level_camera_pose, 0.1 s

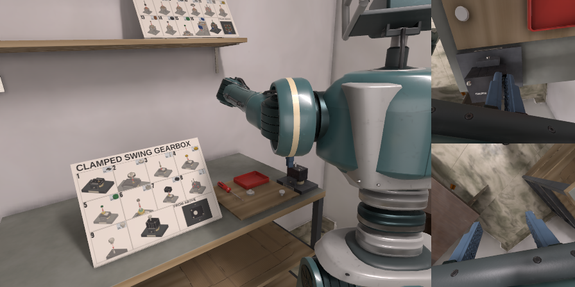R 619 352 913, 0 100 -1, -100 0 3, 70. L 289 433 1022, 0 100 2, -20 -2 98, 6. Base. Camera 530, -2 30 95, 100 6 0
R655588478500600499400500503070 L572608505500600502480498598006 B500500500

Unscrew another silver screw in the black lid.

L572608505500600501488499599013
